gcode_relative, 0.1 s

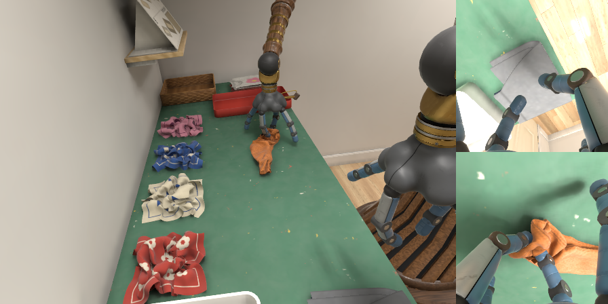R 597 -207 35, 3 3 -100, 67 75 4, 4, tips 0 -12 180, 116 0 177, 0 12 179, -116 0 177. L 503 556 238, 0 0 -100, -97 -24 0, 35, tips 0 27 179, 146 0 157, 0 -27 179, -146 0 158. Base. Camera 788 893 644, -1 -85 -52, -99 7 -10

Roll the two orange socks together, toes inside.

T1 G91 G1 X2.7 Y1.6 Z2.5 A-3.0 B1.9 C0.2 S0.0
T2 G91 G1 X-0.4 Y-0.3 Z0.3 A0.0 B0.0 C0.0 S34.9
